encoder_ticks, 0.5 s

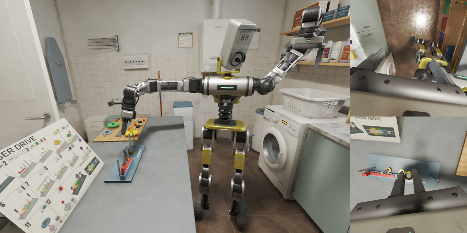R joints 95 64 -93 75 -104 86 65, 517 -497 163, 17 -24 -96, -81 -58 0, 20. L joints 24 141 12 103 149 -110 19, 229 332 466, 0 0 -100, 0 -100 0, 110. Torso joints 464. Base. Camera 1208 17 507, -90 -30 -32, -30 95 -3
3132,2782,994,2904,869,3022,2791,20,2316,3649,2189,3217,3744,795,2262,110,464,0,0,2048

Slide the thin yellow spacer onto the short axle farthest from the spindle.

3063,2494,992,2536,853,3000,2943,0,2318,3650,2189,3218,3745,795,2263,110,464,0,0,2048
